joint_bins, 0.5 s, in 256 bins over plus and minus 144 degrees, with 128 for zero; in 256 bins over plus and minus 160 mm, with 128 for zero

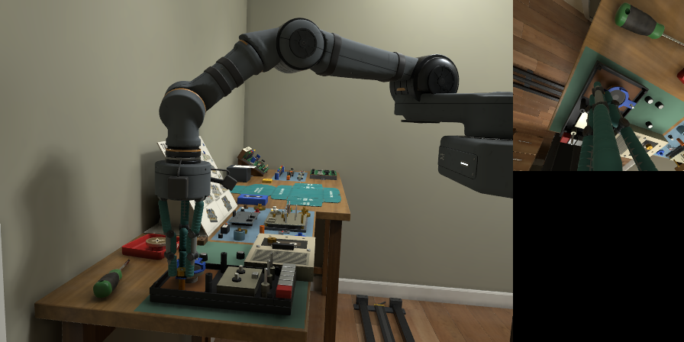R joints 33 -57 72 56 -16 59 -63, 641 111 63, 1 0 -100, 94 -33 1, 20. Torso joints 846. Base. Camera 399 845 350, 14 -98 -13, -99 -15 3

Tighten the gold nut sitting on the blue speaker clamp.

128 127 129 126 127 130 183 24 127 128 128 128
